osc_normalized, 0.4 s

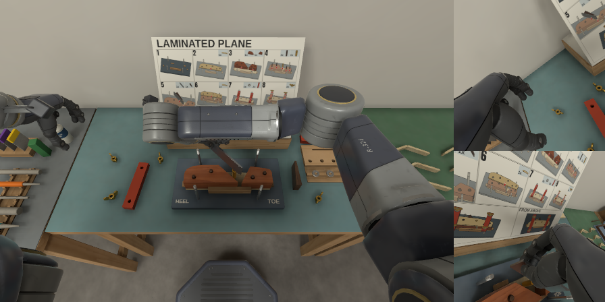R 457 41 157, 4 -4 -100, 71 -71 6, 0, tips 14 39 124, 22 52 125, 5 53 125, -10 43 56, -22 42 51. L 430 379 242, 0 0 -100, -100 0 0, 67, tips 15 -6 125, 24 -88 125, 7 -88 126, -10 -41 66, -22 -39 60. Base. Head 0 57. Camera 103 4 667, 54 0 -84, 0 -100 0

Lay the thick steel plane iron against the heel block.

[-0.001, 0.002, -0.089, 0.000, 0.000, 0.000, 1.00, 0.000, 0.000, 0.000, 0.000, 0.000, 0.000, 0.000, 0.000, 0.000, 0.000, 0.000, 0.000, 0.000, 0.000, 0.000, -0.001, -0.003, 0.001, 0.000, 0.000, 0.000, -0.40, 0.000, 0.000, 0.000, 0.000, 0.000, 0.000, 0.000, 0.000, 0.000, 0.000, 0.000, 0.000, 0.000, 0.000, 0.000, 0.000, 0.000, 0.000, 0.000, 0.000]
